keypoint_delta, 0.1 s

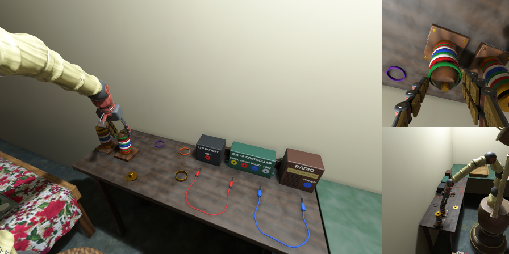R -358 480 725, 0 93 36, -100 0 1, 58. Camera 630, -1 53 85, 100 1 0

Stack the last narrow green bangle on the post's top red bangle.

R500510500518500501481500501
